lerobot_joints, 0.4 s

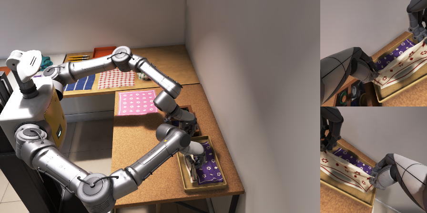R joints 74 64 -60 84 -113 66 -140, 738 -270 899, 2 1 -100, 100 -1 2, 0, tips 18 46 132, 24 60 135, 6 59 134, -11 57 131. L joints 105 22 -94 60 -101 61 -114, 746 -94 895, 2 0 -100, -100 2 -2, 0, tips 18 -44 133, 25 -59 135, 7 -59 134, -12 -55 131. Torso joints 574. Base. Camera 543 -986 1805, 6 78 -63, 99 -11 -4
{"right_j1.pos": 73.7, "right_j2.pos": 63.6, "right_j3.pos": -60.0, "right_j4.pos": 84.2, "right_j5.pos": -112.6, "right_j6.pos": 65.8, "right_j7.pos": -139.8, "right_grip.pos": 0, "right_thumb_x.pos": 18.0, "right_thumb_y.pos": 45.9, "right_thumb_z.pos": 132.1, "right_index_x.pos": 24.5, "right_index_y.pos": 60.3, "right_index_z.pos": 134.6, "right_middle_x.pos": 6.4, "right_middle_y.pos": 59.5, "right_middle_z.pos": 134.3, "right_ring_x.pos": -10.9, "right_ring_y.pos": 56.7, "right_ring_z.pos": 131.3, "left_j1.pos": 104.5, "left_j2.pos": 22.0, "left_j3.pos": -94.1, "left_j4.pos": 60.0, "left_j5.pos": -101.4, "left_j6.pos": 60.6, "left_j7.pos": -113.9, "left_grip.pos": 0, "left_thumb_x.pos": 17.6, "left_thumb_y.pos": -44.5, "left_thumb_z.pos": 133.1, "left_index_x.pos": 24.8, "left_index_y.pos": -58.9, "left_index_z.pos": 135.1, "left_middle_x.pos": 6.5, "left_middle_y.pos": -58.9, "left_middle_z.pos": 134.5, "left_ring_x.pos": -11.6, "left_ring_y.pos": -55.2, "left_ring_z.pos": 131.4, "t1.pos": 574.1, "forward.pos": 0.0, "left.pos": 0.0, "turn_left.pos": 0.0}

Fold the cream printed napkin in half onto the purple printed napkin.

{"right_j1.pos": 73.6, "right_j2.pos": 63.8, "right_j3.pos": -60.0, "right_j4.pos": 84.5, "right_j5.pos": -112.5, "right_j6.pos": 66.0, "right_j7.pos": -139.7, "right_grip.pos": 0, "right_thumb_x.pos": 18.0, "right_thumb_y.pos": 49.1, "right_thumb_z.pos": 131.1, "right_index_x.pos": 23.8, "right_index_y.pos": 56.0, "right_index_z.pos": 133.0, "right_middle_x.pos": 6.4, "right_middle_y.pos": 58.9, "right_middle_z.pos": 134.1, "right_ring_x.pos": -10.9, "right_ring_y.pos": 56.7, "right_ring_z.pos": 131.3, "left_j1.pos": 104.9, "left_j2.pos": 22.4, "left_j3.pos": -93.9, "left_j4.pos": 61.1, "left_j5.pos": -101.0, "left_j6.pos": 61.3, "left_j7.pos": -113.6, "left_grip.pos": 0, "left_thumb_x.pos": 17.7, "left_thumb_y.pos": -49.9, "left_thumb_z.pos": 130.8, "left_index_x.pos": 24.0, "left_index_y.pos": -55.8, "left_index_z.pos": 133.8, "left_middle_x.pos": 6.5, "left_middle_y.pos": -57.7, "left_middle_z.pos": 133.9, "left_ring_x.pos": -11.6, "left_ring_y.pos": -55.8, "left_ring_z.pos": 131.3, "t1.pos": 574.1, "forward.pos": -0.1, "left.pos": 0.0, "turn_left.pos": 0.0}
